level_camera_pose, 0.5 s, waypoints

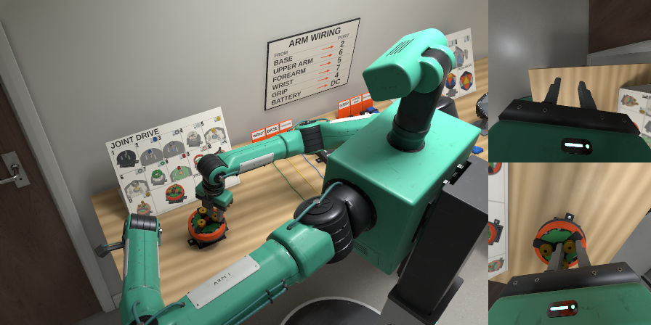R -87 1088 897, 0 100 0, 85 0 -52, 25. L -318 1051 678, -33 94 8, -28 -18 94, 36. Base. Camera 1996, 0 69 72, 100 -1 0
R478772474500600500585500448025 L421763420467594508472482594036 B500500500

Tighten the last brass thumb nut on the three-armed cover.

R478772474500600499599499486040
